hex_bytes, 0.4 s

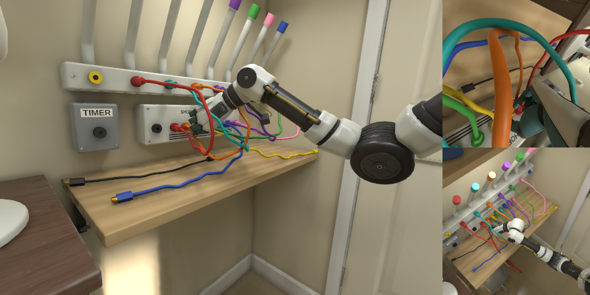R -69 70 662, -53 28 80, -57 58 -58, 13, tips 15 25 124, 16 63 124, 6 44 74, -10 40 66, -22 39 59. Base. Camera 979, 1 20 98, 100 -3 0

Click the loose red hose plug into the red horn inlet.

7EE7E17E2800800800CAB8008008007FA8437FA800800800800800800800800800800800800
